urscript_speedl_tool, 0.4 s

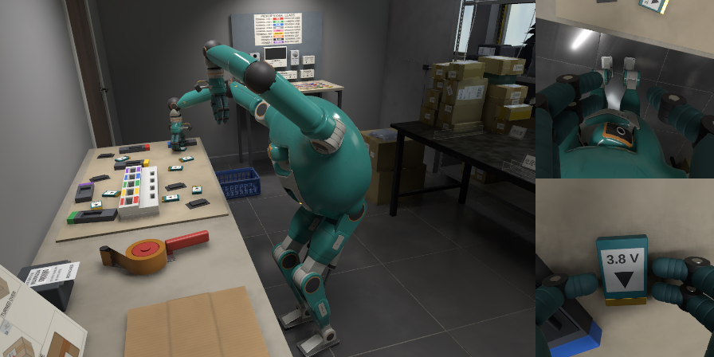R -488 619 1946, -1 100 0, -16 0 -99, 43, tips 0 -30 130, 12 29 131, -12 29 131. L -189 329 1389, 0 100 0, -43 0 90, 38, tips 0 28 145, 12 -27 146, -12 -27 146. Base. Camera 637, -1 38 92, 100 3 0

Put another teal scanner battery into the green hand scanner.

speedl(in_tool([0.000, 0.000, 0.004, 0.00, 0.00, 0.00]), a=5) # right
rq_move(187) # right
set_thumb([0.000, 0.000, -0.003]) # right
set_index([0.000, -0.005, -0.002]) # right
set_middle([0.000, -0.005, -0.002]) # right
speedl(in_tool([0.000, 0.000, 0.000, 0.00, 0.00, 0.00]), a=5) # left
rq_move(178) # left
set_thumb([0.000, 0.000, 0.000]) # left
set_index([0.000, 0.000, 0.000]) # left
set_middle([0.000, 0.000, 0.000]) # left
set_base([0.000, 0.000, 0.000])
